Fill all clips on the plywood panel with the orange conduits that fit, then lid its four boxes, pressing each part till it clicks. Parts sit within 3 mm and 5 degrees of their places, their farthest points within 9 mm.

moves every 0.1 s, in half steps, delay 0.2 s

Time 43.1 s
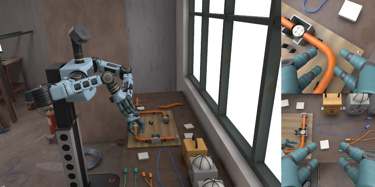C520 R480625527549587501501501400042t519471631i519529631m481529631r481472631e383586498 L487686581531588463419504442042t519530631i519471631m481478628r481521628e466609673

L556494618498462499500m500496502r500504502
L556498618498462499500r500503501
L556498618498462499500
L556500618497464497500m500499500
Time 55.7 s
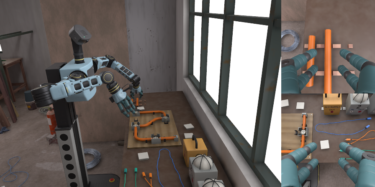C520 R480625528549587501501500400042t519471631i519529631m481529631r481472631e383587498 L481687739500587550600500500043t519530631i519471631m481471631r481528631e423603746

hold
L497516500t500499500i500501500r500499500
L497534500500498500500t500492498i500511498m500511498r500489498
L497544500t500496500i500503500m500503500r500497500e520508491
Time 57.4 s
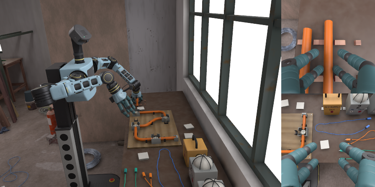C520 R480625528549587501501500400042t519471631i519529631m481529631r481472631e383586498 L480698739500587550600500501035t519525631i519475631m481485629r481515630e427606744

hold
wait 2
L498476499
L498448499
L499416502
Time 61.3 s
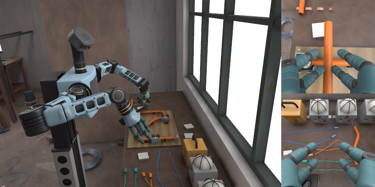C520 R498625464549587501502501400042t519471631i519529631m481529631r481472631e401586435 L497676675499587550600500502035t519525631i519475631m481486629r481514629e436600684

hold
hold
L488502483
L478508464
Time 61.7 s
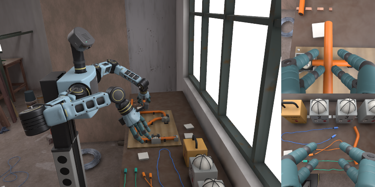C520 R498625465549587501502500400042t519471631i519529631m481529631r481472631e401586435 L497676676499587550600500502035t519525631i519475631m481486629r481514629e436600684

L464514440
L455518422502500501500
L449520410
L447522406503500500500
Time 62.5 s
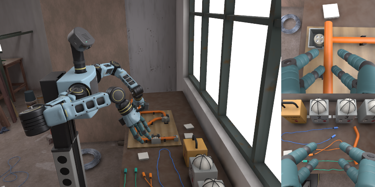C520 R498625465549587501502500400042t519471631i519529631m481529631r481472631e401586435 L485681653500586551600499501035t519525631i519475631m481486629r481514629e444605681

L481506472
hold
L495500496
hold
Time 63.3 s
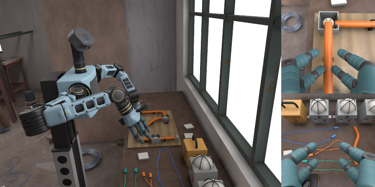C520 R498625465549587501502501400042t519471631i519529631m481529631r481472631e401586435 L480684644499586552600500501035t519525631i519475631m481486629r481514629e447608679

L499538502e512510492
L499534502e512508492
L497530500
L498526499
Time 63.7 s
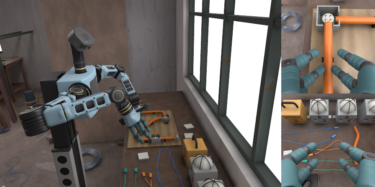C520 R498625465549587501502501400042t519471631i519529631m481529631r481472631e401587435 L480690644500585552600500501035t519525631i519475631m481486629r481514629e450610677

L497524500
L499524502
L497526500
L499526502
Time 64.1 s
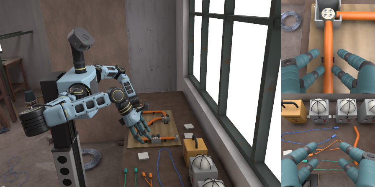C520 R498625464549587501502501400042t519471631i519529631m481529631r481472631e401587435 L480694644500585552600499501035t519525631i519475631m481486628r481514629e450611676

hold
hold
hold
L499506502m500510497r500489497
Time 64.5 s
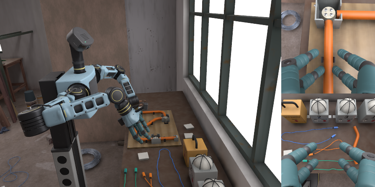C520 R497625464549587501502501400042t519471631i519529631m481529631r481472631e401587435 L480694644501586552600499501035t519525631i519475631m481486627r481515628e450611676

L499494502m500503499r500496499
L499490502t500501500i500499500m500499500r500501500
L500488500t500504500i500496500m500497500r500503500
L498474499m500496500r500505500
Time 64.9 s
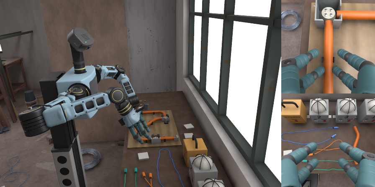C520 R498625465548587501502500400042t519471631i519529631m481529631r481472631e401587434 L480693644500586552600500500035t519525631i519475631m481485628r481515628e450611677

L497454500
L497426500m500494501r500507501
L497406500m500492502r500507502
L499392502m500492503r500507502
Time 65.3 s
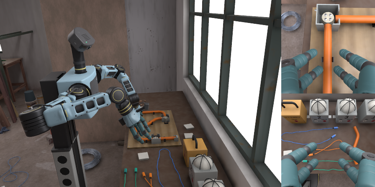C520 R498625464549587501502501400042t519471631i519529631m481529631r481472631e401587435 L480686644500585552600500500042t519529631i519471631m481481628r481520629e448608678

L499388502m500493502r500506502
L499388502
L497396500
L497416500
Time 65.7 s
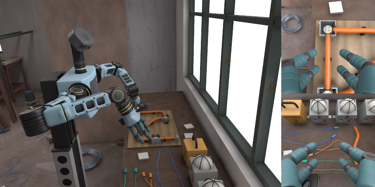C520 R498625465549587501502501400042t519471631i519529631m481529631r481472631e401587435 L480668644500586552600499500042t519529631i519471631m481473630r481527631e445602681

L499438502r500501500
L499464502
hold
hold
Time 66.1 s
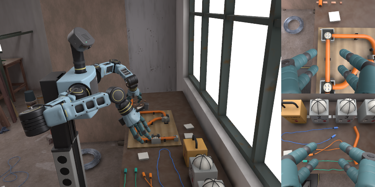C520 R498625465549587501502501400042t519471631i519529631m481529631r481472631e401587435 L480655644500586552600499500042t519529631i519471631m481472631r481529631e443599682

hold
R497500500
R497508500e500508500 L497510500e503502500
R497524500e500524500 L497524500e500518500
R497542500e500536500 L499542502e500536500
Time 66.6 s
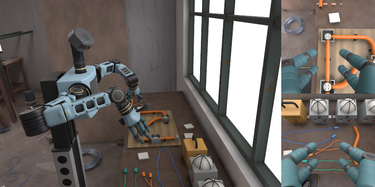C520 R498625465549587501502501400042t519471631i519529631m481529631r481472631e401587435 L480655644500585552600500501042t519529631i519471631m481472631r481529631e443599682

R499554502e500542500 L499556502e501546498
R499554502e500544500 L499554502e501548498
R499548502e500546500 L497550500e500546500
R497546500e500548500 L497546500e500548500
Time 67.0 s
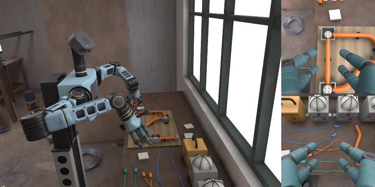C520 R498634465548587501502501400042t519471631i519529631m481529631r481472631e401593435 L480664644500585552600500501042t519529631i519471631m481472631r481529631e444606682

R497546500e500550500 L497548500e500550500
R497548500e500552500 L499548502e500552500
R497542500e503556500 L499542502e500552500
R497530500e503544500 L499528502e499536502
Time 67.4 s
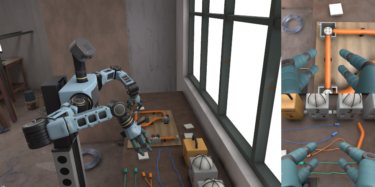C520 R498642465549587501502500400042t519471631i519529631m481529631r481472631e401602435 L480672644500585552600500501042t519529631i519471631m481472631r481529631e444614682

Le500518500
hold
hold
hold
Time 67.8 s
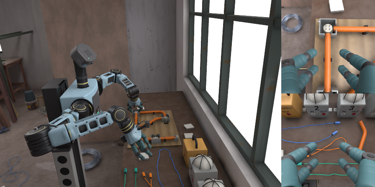C520 R498646465549587501502501400042t519471631i519529631m481529631r481472631e401608435 L480676644500585552600500501042t519529631i519471631m481472631r481529631e443619682

R500502497
R504512483500504500500
R511526460500510497500
R520544437499516494500
R527558416499520494500
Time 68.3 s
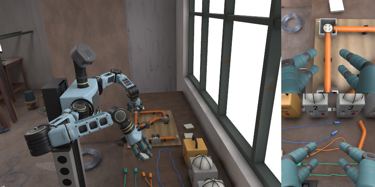C520 R499648462549587500500501400042t519471631i519529631m481529631r481472631e401607435 L480676644500585552600500501042t519529631i519471631m481472631r481529631e443619682

R530568403499524494500
R532572397498526493500
R533572396498526493500
R533572396496526492500
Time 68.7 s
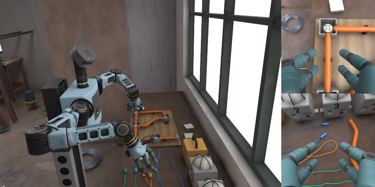C520 R504659446551586494487501401042t519471631i519529631m481529631r481472631e401606435 L480676644500585552600500501042t519529631i519471631m481472631r481529631e443619682

R533572396496526492500
R533574398496524492500
R530580406497522495500
R524582419497520495500
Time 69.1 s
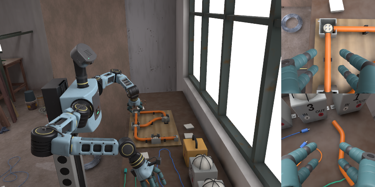C520 R510672428553584485472501404042t519471631i519529631m481529631r481472631e407608433 L480676644500585552600500501042t519529631i519471631m481472631r481529631e443619682

R517574444
R508560471498508496500
R502536488
R498516499498502499500
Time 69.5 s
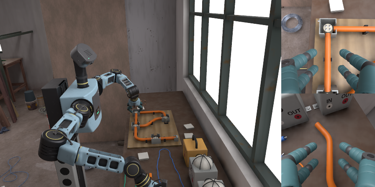C520 R514685416553582480464501407042t519471631i519529631m481529631r481472631e414611432 L480676644500585552600500501042t519529631i519471631m481472631r481529631e443619682

hold
hold
hold
hold
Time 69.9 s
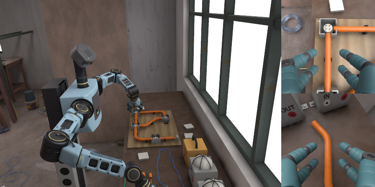C520 R514687416553582479463500407042t519471631i519529631m481529631r481472631e414612432 L480676644500585552600500501042t519529631i519471631m481472631r481529631e443619682

hold
L497500500
R499496502
hold
hold
R499498502
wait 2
R497516503t500503499i500495499m500496499r500504499
R495532503t500511497i500484496m500484496r500516496
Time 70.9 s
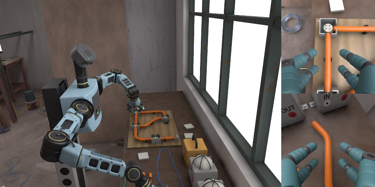C520 R514687416553582479463500407042t519471631i519529631m481529631r481472631e415612432 L480676644500585552600500501042t519529631i519471631m481472631r481529631e443619682

R495544503t500505499i500493499m500493499r500507499
R494542501t500512497i500483495m500482495r500517495
R496536502t500496502i500506502m500506502r500494502
R496528502r500492502
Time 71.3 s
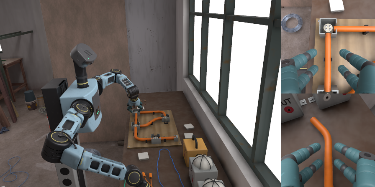C520 R514693416553582479463500407023t519479629i519518629m481518629r481482629e416613432 L480676644500585552600500501042t519529631i519471631m481472631r481529631e443619682

R496518502
hold
Rt500499500
R499498502
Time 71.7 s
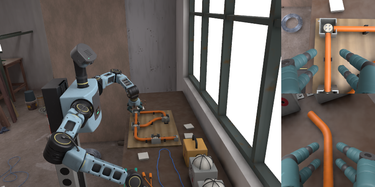C520 R514698416553582479463500407033t519475631i519524631m481524631r481475631e418614432 L480676644500585552600500501042t519529631i519471631m481472631r481529631e443619682

hold
Rm500492500r500509500
Rm500486497r500513497
Rm500485496r500515496
Rm500485495r500515495
Rm500486494r500514494
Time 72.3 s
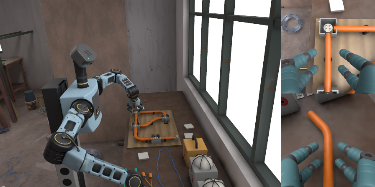C520 R514698416553582479463500407034t519474631i519525631m481517630r481483630e418614432 L480676644500585552600500501042t519529631i519471631m481472631r481529631e443619682

Rm500486494r500514494
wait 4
R499474502
R499448502
R499412502e469484500
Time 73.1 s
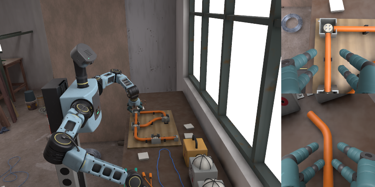C520 R514697417553582479463500407034t519474631i519525631m481514629r481486629e418614432 L480676644500585552600500501042t519529631i519471631m481472631r481529631e443619682

R497388500e462484503
R497372500
R499368502
R499366502500500500500
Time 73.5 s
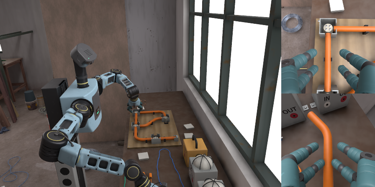C520 R514680416553582479463500407034t519474631i519525631m481514629r481486629e411611432 L480676644500585552600500501042t519529631i519471631m481472631r481529631e443619682

R499366504
R499368520500498500500 L499500502
R500378541500494500500
R503402572500486500500
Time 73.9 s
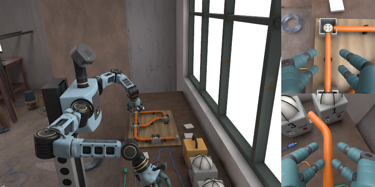C520 R514657417553582479463500407034t519474631i519525631m481514629r481486629e408609433 L480676644500585552600500501042t519529631i519471631m481472631r481529631e444619682

R505430599500482500500e513508497
R507460619500478500500
R506482629500476500500
R507494634500474500500
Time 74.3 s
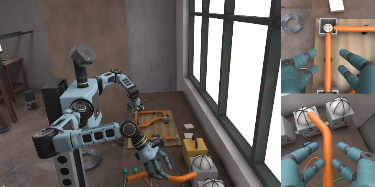C520 R515643432555582484472500404034t519474631i519525631m481514629r481486629e409609433 L480676644500585552600500501042t519529631i519471631m481472631r481529631e444619682

R507498634501474498500
R507500634501476498500
R507500634501476498500
R506500636502474501500
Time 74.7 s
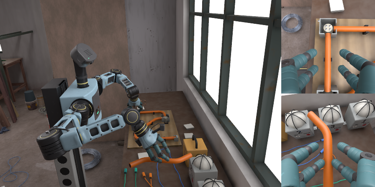C520 R516642455557582492486499401034t519474631i519525631m481514629r481486629e415610432 L480676644500585552600500501042t519529631i519471631m481472631r481529631e444619682

R505498633502474501500
R505498633502474501500
R507498632501476498500
R505500633501476498500e596520521
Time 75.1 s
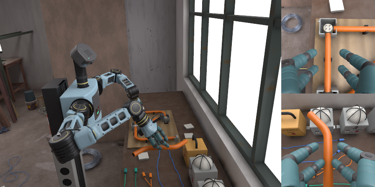C520 R518642478557582500501500400034t519474631i519525631m481514629r481486629e427614433 L480676644500585552600500501042t519529631i519471631m481472631r481529631e443619682

R505500633501476498500e598516528
R504498632500474500500
R505498630500474500500
R505498630501474498500
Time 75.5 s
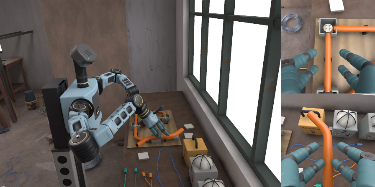C520 R520643502557582508515500401034t519474631i519525631m481514629r481486629e445617437 L480676644500585552600500501042t519529631i519471631m481472631r481529631e443619682

R505500633501476498500
R505498633503476500500
R504498632503476500500
R505498630501474498500
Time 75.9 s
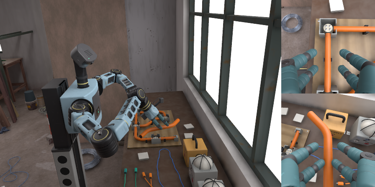C520 R521643525555582517530500405034t519474631i519525631m481514629r481486629e462619448 L480676644500585552600500501042t519529631i519471631m481472631r481529631e443619682

R505498630501474498500
R505498630500474500500
R505498630501476498500
R505500630501476498500
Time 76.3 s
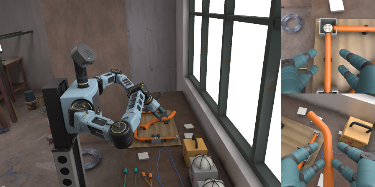C520 R523642548552582525544500410034t519474631i519525631m481514629r481486629e476620464 L480676644500585552600500501042t519529631i519471631m481472631r481529631e443619682

R506498629501476498500
R506498629503474500500
R506498629503474500500
R506498629503474500500
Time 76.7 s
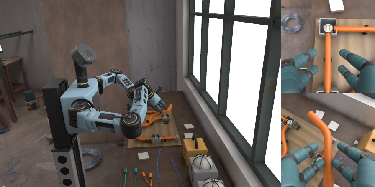C520 R524642571547582532556500417034t519474631i519525631m481514629r481486629e484619482 L480676644500585552600500501042t519529631i519471631m481472631r481529631e443619682

R508502627501476498500
R507514624503476497500
R508532617503478497500
R506564595504482498500
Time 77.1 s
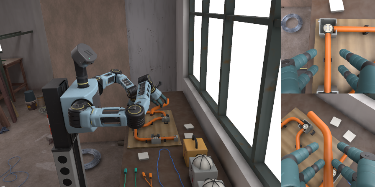C520 R525643594542582539568500427034t519474631i519525631m481514629r481486629e487617501 L480676645500585552600500501042t519529631i519471631m481472631r481529631e443619682

R504592568503486500500
R504616537
R501626514
R500628500
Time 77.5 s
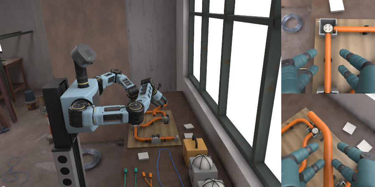C520 R526657609538582543575500433034t519474631i519525631m481514629r481486629e486623512 L480676645500585552600500501042t519529631i519471631m481472631r481529631e443619682

R499622494
R499600494501500498500
R499574494
R498542496
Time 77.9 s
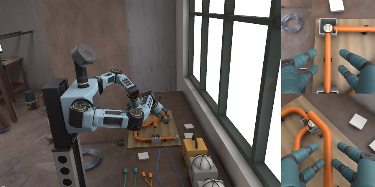C520 R527678610538582543575500434034t519474631i519525631m481514629r481486629e484632512 L480676644500585552600500501042t519529631i519471631m481472631r481529631e443619682

hold
hold
hold
hold
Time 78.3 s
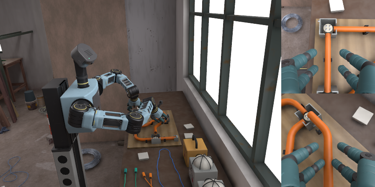C520 R527684609538582543575500434034t519474631i519525631m481514629r481486629e483635512 L480676645500585552600500501042t519529631i519471631m481472631r481529631e443619682

hold
hold
R498498496
hold
R498498496
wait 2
R497508497
R496520499502500501500
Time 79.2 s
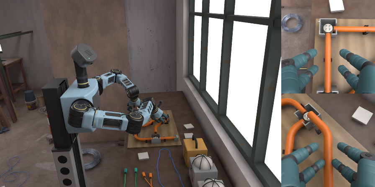C520 R527684609538582543575500434034t519474631i519525631m481514629r481486629e483635512 L480676645500585552600500501042t519529631i519471631m481472631r481529631e443619682

R496530499
R498534499
R497532497
R497528497
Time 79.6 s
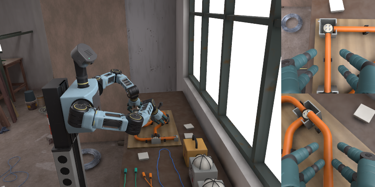C520 R527688609538582544575501434034t519474631i519525631m481514629r481486629e483637512 L480676645500585552600500501042t519529631i519471631m481472631r481529631e443619682

R497522497
R498522499
R498522499
R497524497
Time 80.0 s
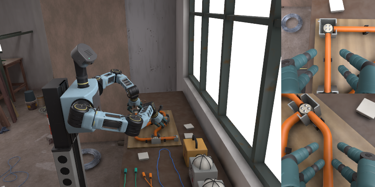C520 R527693609538581544575501434034t519474631i519525631m481514629r481486629e482639513 L480676645500585552600500501042t519529631i519471631m481472631r481529631e443619682

R498530496
R500534497
R500534497
hold
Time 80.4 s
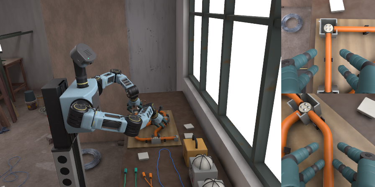C520 R526694609538581544575501434034t519474631i519525631m481515628r481486628e481639513 L479676644500585552600500501042t519529631i519471631m481472631r481529631e444619682

hold
hold
R499510494m500493498r500506498 L505498519497498500500
R499492494m500500501r500500501 L508498545497496500500
R498488496t500498500i500502500m500502500r500498500 L511498576494494501500
